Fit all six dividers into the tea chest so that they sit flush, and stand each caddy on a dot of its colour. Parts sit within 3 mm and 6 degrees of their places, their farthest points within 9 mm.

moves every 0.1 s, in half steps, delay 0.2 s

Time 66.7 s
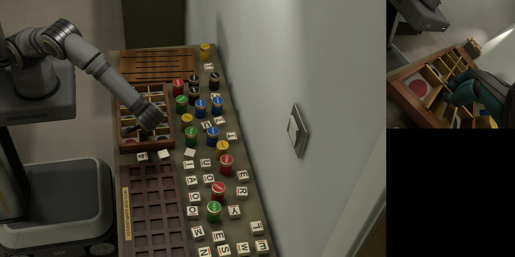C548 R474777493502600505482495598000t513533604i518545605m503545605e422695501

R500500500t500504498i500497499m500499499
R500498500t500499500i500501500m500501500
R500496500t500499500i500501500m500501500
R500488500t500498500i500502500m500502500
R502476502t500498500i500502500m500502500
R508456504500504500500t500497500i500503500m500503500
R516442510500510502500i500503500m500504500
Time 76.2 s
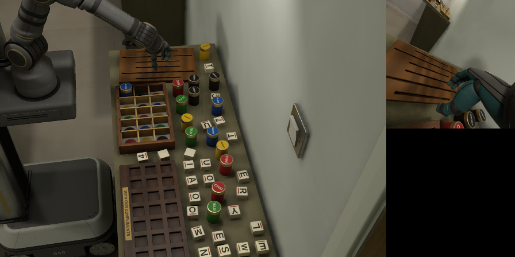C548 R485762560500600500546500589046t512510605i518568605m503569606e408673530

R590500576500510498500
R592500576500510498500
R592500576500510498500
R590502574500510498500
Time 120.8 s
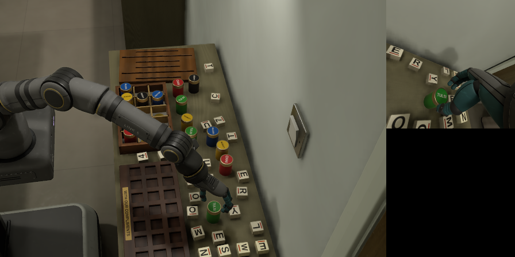C548 R525765419500600500590500456046t512510605i518568605m504568605e430700458

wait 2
R500512502
R500526502500500502500
R500532502
R500526500t501503500i500497500m500497500
R500518500t501505500i500495500m500495500
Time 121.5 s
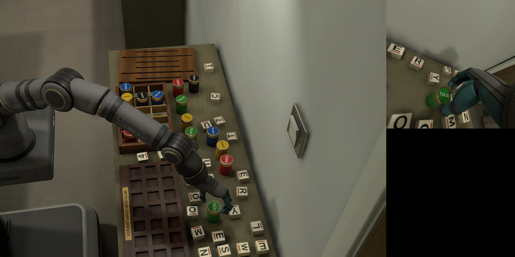C548 R525768419500600500590500456046t512510605i518568605m504568605e430701458

R500510500t500505500i500495500m500495500
R500504500t500505500i500495500m500495500
Rt500504500i500495500m500495500
Rt500501500i500499500m500495500
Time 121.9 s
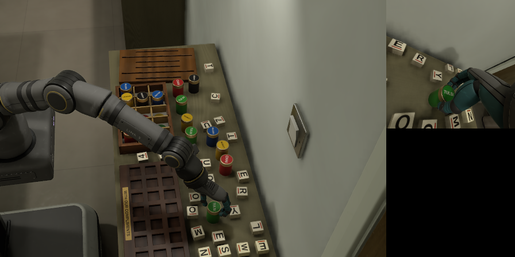C548 R525771419500600500590500456036t513514605i518563605m504563605e431703458

R500498500t500502500i500499500m500499500
R500490500t500507499i500496499m500499499
R500476500t501512498i500493499m500498499
R498454502t501513497i500492498m500496498
R494434508t501513497i500491498m500495498
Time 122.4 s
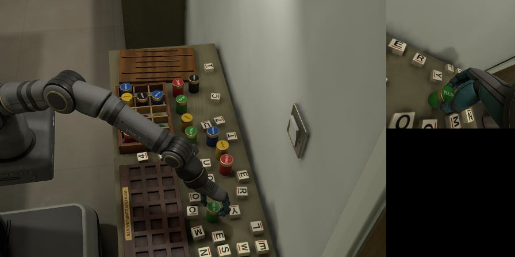C548 R525771419500600500590500456034t513515605i518562605m504561606e431702458

R479424528m500495499
R465426551
R446444575t501513498
R436464591
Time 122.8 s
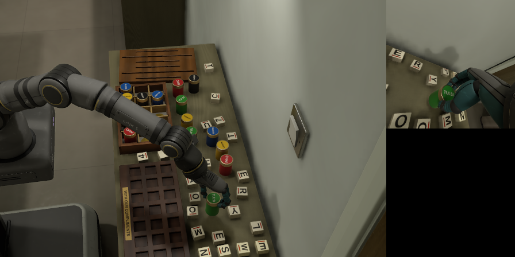C548 R524760421500600500590500456032t513516604i518561605m503561605e428697459

R428484598
R426494602
R426500602
R428500602
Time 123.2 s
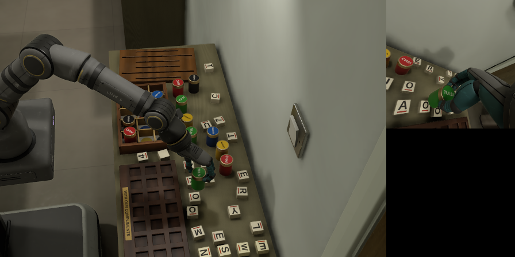C548 R513752436500600500590500456032t513516604i518561605m503561605e417682469

R428500602
R428500602
R426500602
R428500602
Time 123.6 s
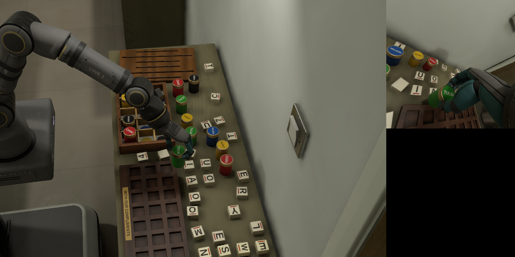C548 R497752458500600500590500456032t513516605i518561605m503561605e400672480

R428500602
R428500602
R428500602
R428500600
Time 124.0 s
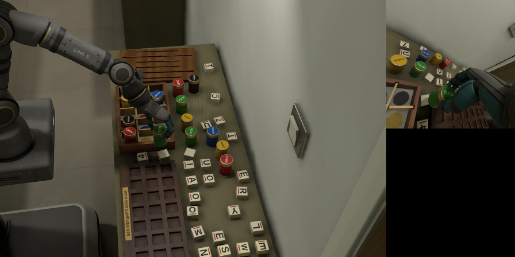C548 R485752474500600500590500456032t513516605i518561605m503561605e391669481

R428500600
R430500598
R436500589
R446500575
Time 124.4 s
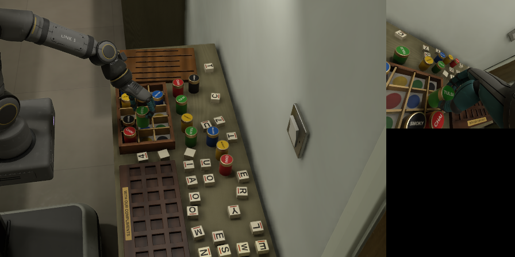C548 R471752493500600500590500456032t513516605i518561605m503561605e383667477

R463504553
R477510533
R490520516
R496524506
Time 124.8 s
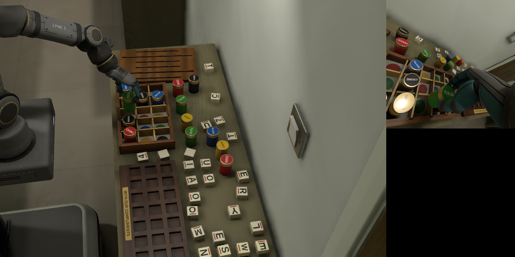C548 R460753508500600500590500456032t513516605i518561605m503561605e380667477

R500522500
R502514498
R502506498
hold
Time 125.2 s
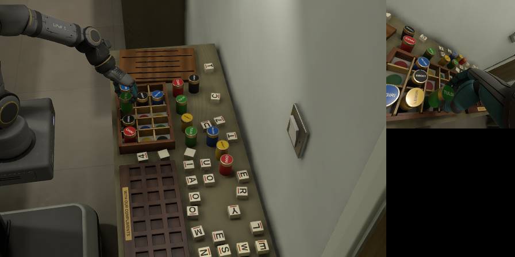C548 R459757510500600500590500456032t513516605i518561605m503561605e381667479

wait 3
R502500498
hold
hold
R502516496
R502534496
R502546496
